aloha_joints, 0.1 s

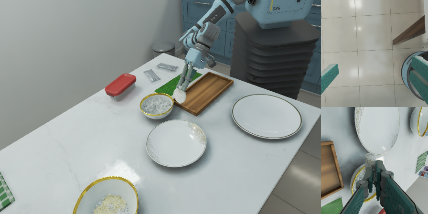R joints 19 52 115 21 -104 146, 424 -504 915, 43 -52 -74, 48 -56 68, 3. L joints 50 9 74 21 -111 136, 543 220 851, 22 -21 -95, -74 -67 -2, 120. Torso joints 258. Camera 1148 -535 1445, -75 -8 -65, 0 99 -12
[0.866, 0.150, 1.297, 0.359, -1.937, 2.368, 1.00, 0.332, 0.916, 2.010, 0.365, -1.814, 2.544, 0.03, 0.258]

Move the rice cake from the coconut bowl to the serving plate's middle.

[0.866, 0.150, 1.298, 0.360, -1.937, 2.368, 1.00, 0.292, 0.924, 2.092, 0.437, -1.762, 2.491, 0.05, 0.258]
